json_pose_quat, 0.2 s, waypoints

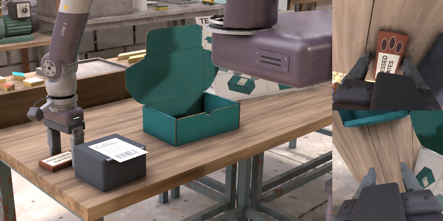R 447 -222 128, 0 0 -100, 100 4 0, 60. L 444 372 15, 0 0 -100, -98 -20 0, 77. Base. Camera -592 832 493, 77 -56 -31, -59 -81 0
{"right": {"position": [0.447, -0.222, 0.128], "rotation": [0.003, 0.693, 0.721, 0.000], "gripper": 0.060}, "left": {"position": [0.444, 0.372, 0.015], "rotation": [0.000, 0.775, -0.632, -0.001], "gripper": 0.077}, "base": [0.000, 0.000, 0.000]}

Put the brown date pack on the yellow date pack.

{"left": {"position": [0.445, 0.372, 0.015], "rotation": [0.001, 0.775, -0.632, -0.001], "gripper": 0.073}}
